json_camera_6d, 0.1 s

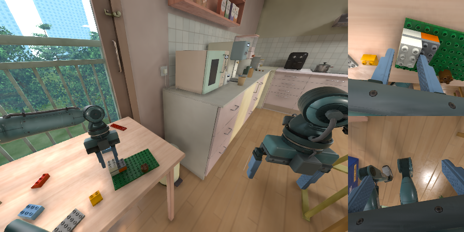R 272 165 310, 0 87 49, 97 11 -20, 110. L -265 189 482, 15 95 28, 82 -27 51, 38. Base. Head 14 29. Camera 463, 0 -87 -49
{"right": {"position": [0.272, 0.165, 0.310], "rotation": [0.234, -0.473, 0.849, 0.972, 0.114, -0.205], "gripper": 0.110}, "left": {"position": [-0.265, 0.189, 0.482], "rotation": [-0.559, -0.151, 0.815, 0.816, -0.273, 0.510], "gripper": 0.038}, "base": [0.000, 0.000, 0.000], "head": [0.236, 0.508]}

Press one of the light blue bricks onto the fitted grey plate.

{"right": {"position": [0.272, 0.165, 0.310], "rotation": [0.234, -0.473, 0.850, 0.972, 0.114, -0.205], "gripper": 0.110}, "left": {"position": [-0.280, 0.166, 0.491], "rotation": [-0.559, -0.194, 0.806, 0.821, -0.268, 0.504], "gripper": 0.062}, "base": [0.000, 0.000, 0.000], "head": [0.236, 0.508]}
